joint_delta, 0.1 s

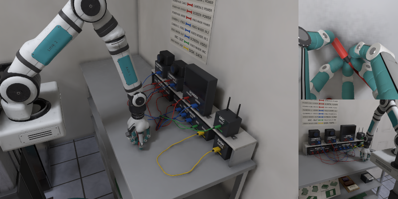R joints 3 41 123 -1 16 -81, 472 -21 18, 1 -1 -100, 17 98 -1, 29, tips 0 -45 147, 15 -5 147, 7 9 147, -7 8 147, -15 -5 146. Torso joints 790. Base. Camera 207 -767 755, 33 78 -53, 92 -39 0

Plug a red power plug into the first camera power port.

R487502497429507584485t500501500i500500500m498498499r502498499l499500500 B500500500
